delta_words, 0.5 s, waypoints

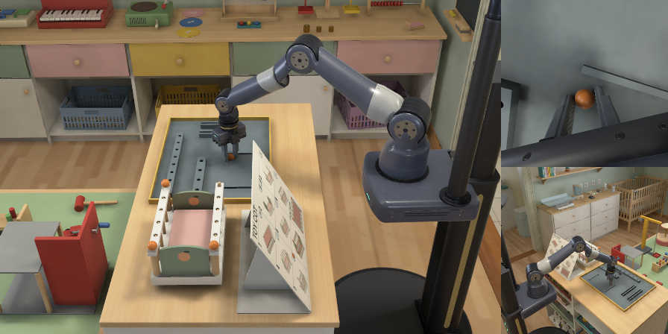R -97 1175 1717, 0 100 0, 83 0 56, 30. Base. Camera 1196, -1 58 81, 100 2 0

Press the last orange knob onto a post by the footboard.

R up 12 close 30 B500500500
